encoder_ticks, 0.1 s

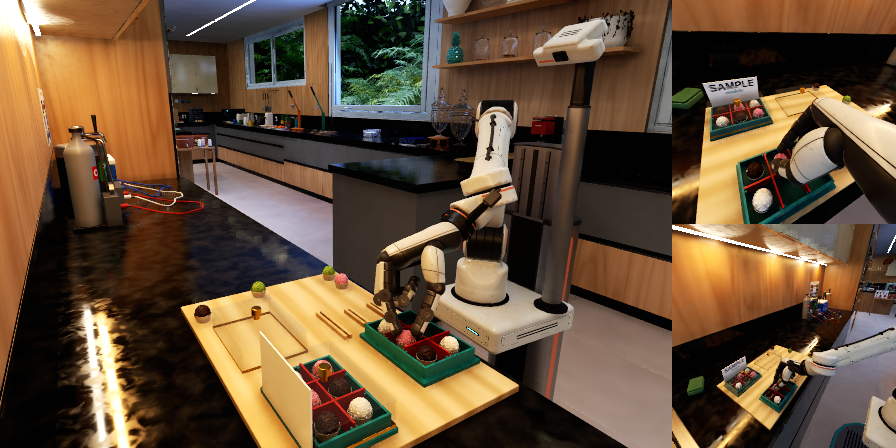R joints -43 6 105 -65 51 107, 608 362 64, 33 40 -85, 80 -60 3, 3, tips 21 46 177, 23 80 178, 9 62 105, -14 57 94, -30 55 85. Torso joints 364. Camera 1005 894 425, -43 -86 -27, -89 45 0
1557,2114,3244,1310,2630,3268,3,21,46,177,23,80,178,9,62,105,-14,57,94,-30,55,85,364

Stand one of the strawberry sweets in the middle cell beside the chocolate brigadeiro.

1556,2115,3243,1310,2630,3268,3,21,46,177,24,77,178,9,62,105,-14,58,94,-30,55,84,364
